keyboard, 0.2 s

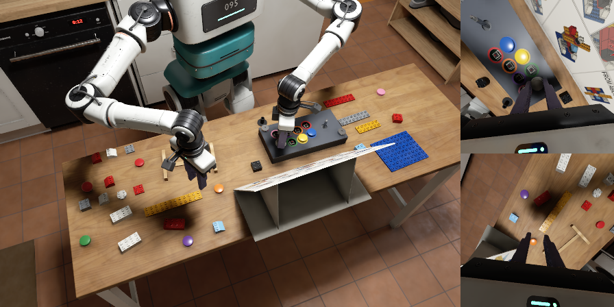R -103 892 500, 0 100 0, -72 0 70, 34. L 173 985 712, 0 100 0, -12 0 -99, 31. Base. Camera 1046, -1 83 55, 100 1 0

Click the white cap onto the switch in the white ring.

L> z15
